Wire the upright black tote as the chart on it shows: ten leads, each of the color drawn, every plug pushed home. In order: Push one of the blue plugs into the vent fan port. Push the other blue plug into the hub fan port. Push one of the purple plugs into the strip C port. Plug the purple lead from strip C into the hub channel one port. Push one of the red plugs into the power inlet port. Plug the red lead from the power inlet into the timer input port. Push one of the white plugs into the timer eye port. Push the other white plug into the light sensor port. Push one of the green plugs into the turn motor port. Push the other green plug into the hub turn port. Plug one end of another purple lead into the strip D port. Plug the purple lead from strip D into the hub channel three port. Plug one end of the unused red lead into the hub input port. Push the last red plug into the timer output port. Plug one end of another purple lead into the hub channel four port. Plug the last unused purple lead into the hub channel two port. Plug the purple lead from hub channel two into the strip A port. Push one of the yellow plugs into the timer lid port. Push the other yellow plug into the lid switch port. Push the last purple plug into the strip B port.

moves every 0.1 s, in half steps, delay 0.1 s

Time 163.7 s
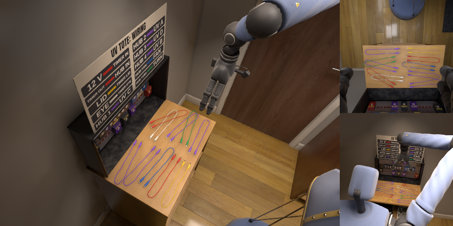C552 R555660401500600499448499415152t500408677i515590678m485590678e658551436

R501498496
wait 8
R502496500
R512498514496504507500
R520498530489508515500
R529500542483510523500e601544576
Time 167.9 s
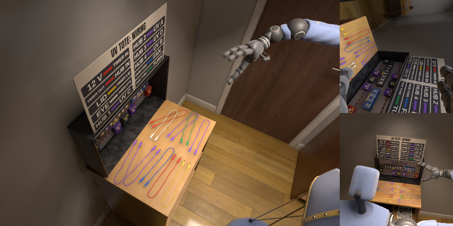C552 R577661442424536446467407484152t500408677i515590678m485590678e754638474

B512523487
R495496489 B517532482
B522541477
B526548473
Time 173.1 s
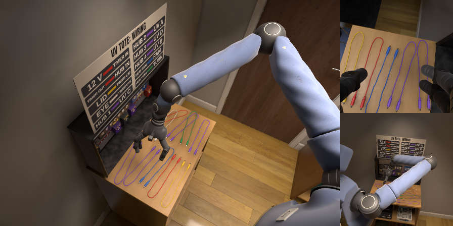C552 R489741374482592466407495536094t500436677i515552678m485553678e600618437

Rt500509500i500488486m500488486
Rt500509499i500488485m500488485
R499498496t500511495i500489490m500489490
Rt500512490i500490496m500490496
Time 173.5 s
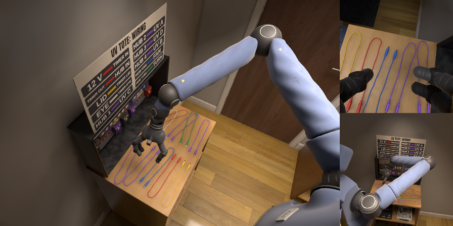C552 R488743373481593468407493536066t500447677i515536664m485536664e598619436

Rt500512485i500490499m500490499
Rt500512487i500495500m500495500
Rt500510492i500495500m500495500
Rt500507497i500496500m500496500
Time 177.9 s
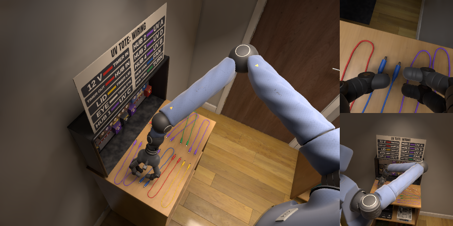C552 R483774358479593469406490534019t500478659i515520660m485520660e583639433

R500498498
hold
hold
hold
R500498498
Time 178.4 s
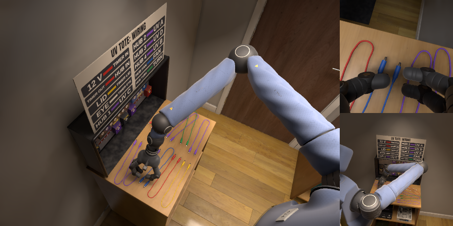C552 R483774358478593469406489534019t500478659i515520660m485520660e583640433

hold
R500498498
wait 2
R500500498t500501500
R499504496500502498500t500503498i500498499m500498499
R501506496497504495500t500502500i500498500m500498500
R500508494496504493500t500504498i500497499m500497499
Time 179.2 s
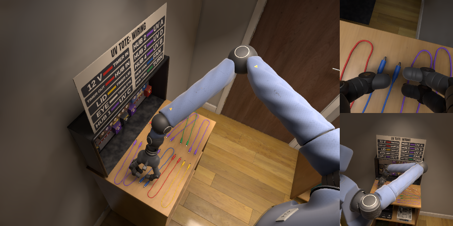C552 R483775358479593469407490535016t500480658i515519659m485519659e583641433

R501508496t500507497i500495498m500495498
R501508496t500499500i500500501m500500501
R501508498500500500500t500497502
R500508498
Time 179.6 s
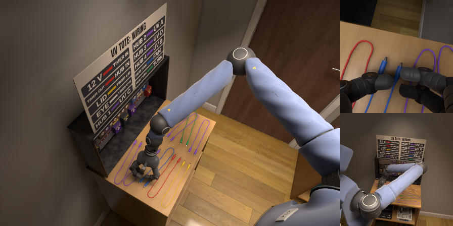C552 R483777358481593468407494536010t500483657i515516659m485516659e582643433

R500508498
R500508498e495506497
R500508498e495506497
R499508496e498506500
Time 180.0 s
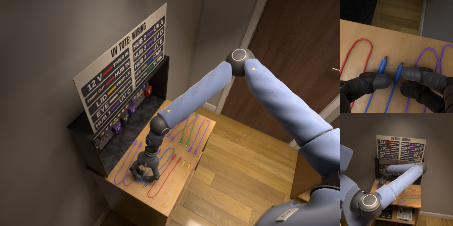C552 R483779358481593468407494536014t500481659i515517660m485517660e581644432

R499508496
R500508498
R500506498
R501510498
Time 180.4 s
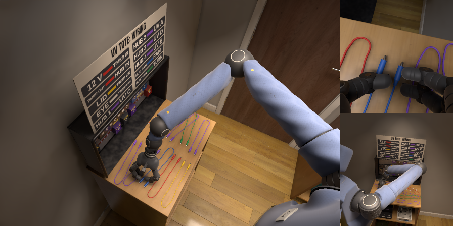C552 R483781358481593468407494536014t500481659i515517660m485517660e580645432

R501510498
R501496498
hold
R499498496m500501501
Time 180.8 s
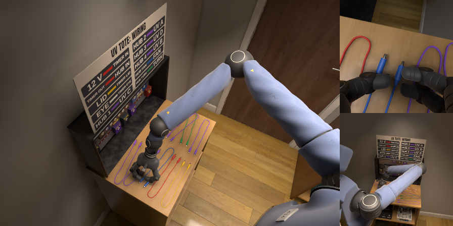C552 R483781358481593468407493536014t500481658i515517660m485518660e580646432

hold
hold
hold
hold
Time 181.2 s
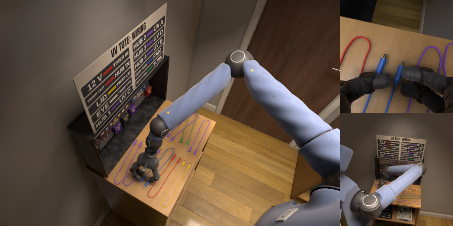C552 R483782358481593468407494536015t500480659i515517660m485518660e580646432

R500494498498500499500
R500492498t500501500
R499494496
R500496494
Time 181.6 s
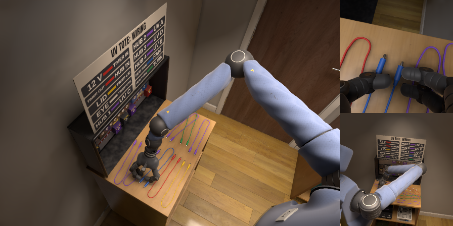C552 R483781358482592467407495536014t500481659i515517660m485518660e581646432

R500500494
R501504496t500499500
R500506498
R500504498
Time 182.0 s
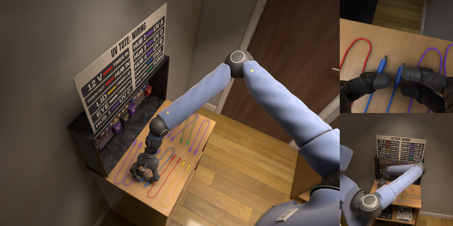C552 R483782357482592467407495536014t500481658i515517660m485518660e580646432

R500506498
R500498498
R501496498
hold
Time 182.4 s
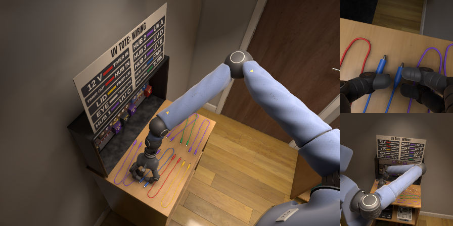C552 R483782358482592467407494536015t500481658i515517660m485518660e580647432

hold
hold
hold
Rt500505500i500495500m500495500
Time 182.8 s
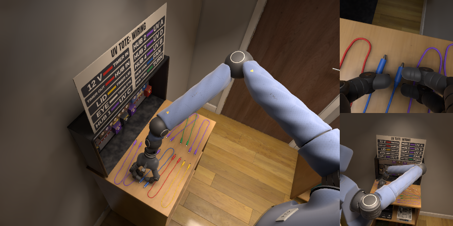C552 R483782357482592467407494536015t500481658i515517660m485518660e580647432

hold
Ri500495500m500495500
Rt500504500i500495500m500495500
Ri500495500m500495500
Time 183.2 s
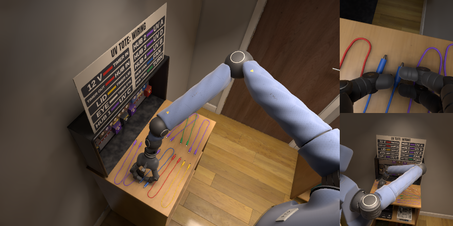C552 R483782358482592467407494536005t500485658i515513660m485513660e581647432

Rt500503500i500495500m500495500
Rt500501500m500499500
R500500498t500502498i500499499m500499499
Rt500506496i500497497m500496497
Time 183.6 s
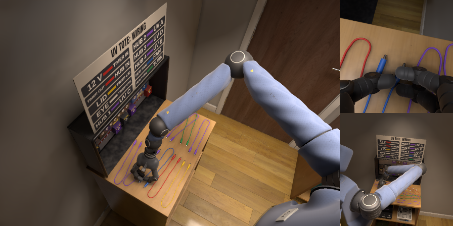C552 R483782358482592467407494536000t500487659i515507660m485510660e581646432

Rt500509494i500494496m500493496
Ri500495497
Rt500507496i500498499m500493497
Rt500503499i500500501m500496500
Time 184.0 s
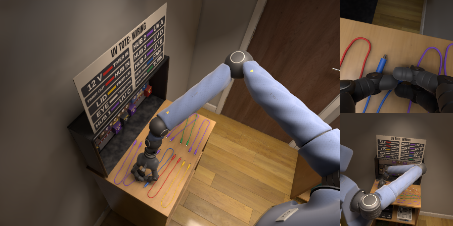C552 R483782358482592467407495536000t500491657i515504657m485508658e580647432

Rt500502499m500497500
R501500498i500500501
hold
Rt500503498i500499500m500497499
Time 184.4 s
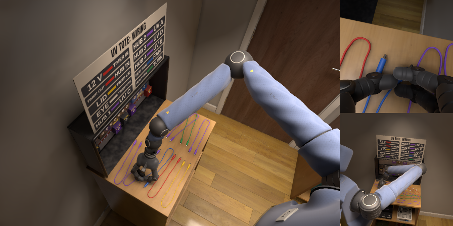C552 R483782358482592467407494536000t500490658i515504658m485508659e581647432

Rt500504498i500498500m500496499
Rt500505497i500497499m500495498
R501498496t500507496i500496498m500494497
R501490496t500508496m500493497
R500480498t500508495i500496498
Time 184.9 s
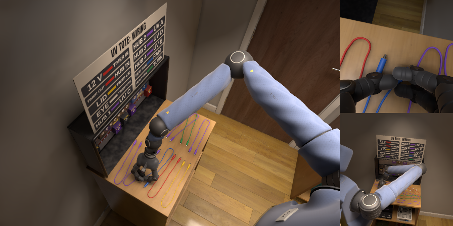C552 R483782358482593467407495536000t500491658i515503658m485507659e581647432

R500470498t500505497i500498499m500494498
R500462498t500503498i500499500m500496499
R499456496t500502499i500501501m500497500e507474502
R499456496m500497499e507472502
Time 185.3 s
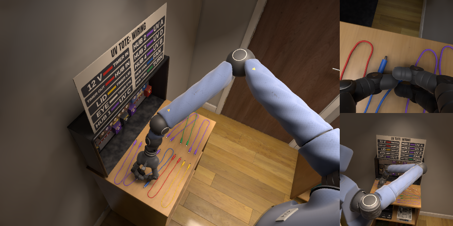C552 R483778358482592467407494536000t500491658i515503658m485507659e582644433

R499472496t500503498i500499500e502486500
Re500498500
hold
hold
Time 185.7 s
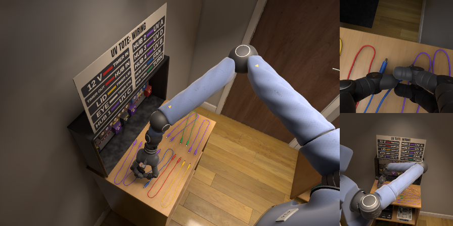C552 R483771357482592467407494536000t500490658i515504659m485507660e583640433

hold
hold
R501480498500496502500
R501462498502488508500
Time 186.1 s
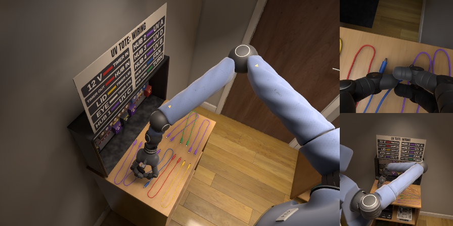C552 R483771358482592467407495536000t500490659i515504659m485507660e583640433

R501458498503470520500
R501464498503452530500e532476511
R500468500507442535500
R498466500510440541500
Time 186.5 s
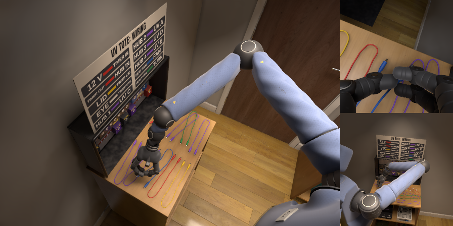C552 R483763357477590464403481515000t500490659i515504659m485507660e588634435

R496472501511440543500e544492518
R493474504513440544500e541492517
R489478507516440548500e536494512
R487484507518440549500e532498511
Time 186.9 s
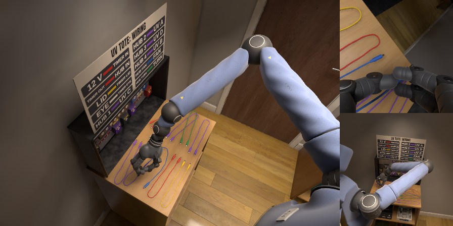C552 R482757358466585459417453471000t500490659i515503659m485507660e595630437

R485486508520442549500
R484488508522446548500
R484492508525448549500e523510509
R484492508528448553500e530526513
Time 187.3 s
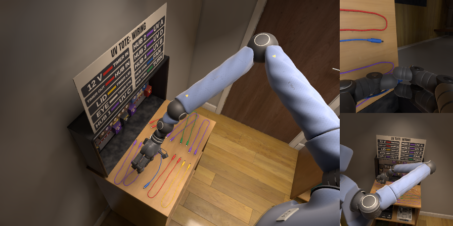C552 R478754360456577454458437434000t500490659i515503659m485507660e601630439

R485494508530450552500e539546517
R485498508531452552500
R484498510534454553500
R482496509536456553500e528544512
